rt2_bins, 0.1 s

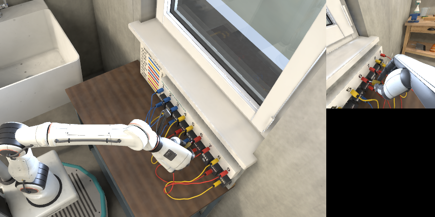R 640 -304 211, 57 27 -77, 22 -96 -17, 1, tips 24 51 176, 23 81 177, 9 64 89, -14 61 79, -31 59 72. Base. Camera 226 -631 1248, 35 43 -83, 83 -56 7

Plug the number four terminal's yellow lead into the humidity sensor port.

0 130 125 112 130 129 118 254 128 128 128 128 128 128 128 128 128 128 128 128 128 128 128 128 128 128
